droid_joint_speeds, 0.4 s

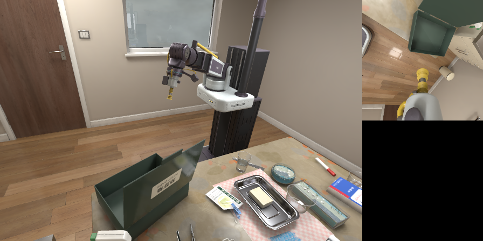R joints -37 108 60 62 0 -87 -102, 562 388 1118, 29 21 -93, 60 72 35, 40. Torso joints 615. Camera 827 1052 1420, -38 -78 -49, -91 41 5

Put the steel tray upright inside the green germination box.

[-0.33, -0.19, -0.019, -0.019, 0.01, 0.26, 0.16, 0.00, 0.000]
